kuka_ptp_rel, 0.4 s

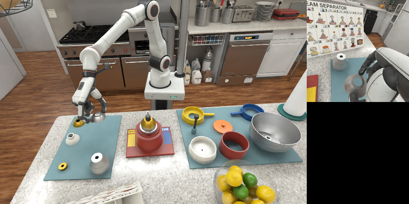R joints 40 9 106 28 43 -43, 597 -274 1082, 14 30 -94, 89 -46 -1, 35, tips 23 28 163, 22 105 162, 9 63 89, -14 60 80, -31 59 72. Torso joints 529. Base. Camera 1152 64 1653, -76 -9 -64, -9 100 -3

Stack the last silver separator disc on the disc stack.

PTP_REL {A1 -7.53, A2 -6.79, A3 0.72, A4 -6.51, A5 5.26, A6 5.33}
GRIP(20.1)
SET_ring({ring_x -0.2, ring_y 1.5, ring_z -0.8})
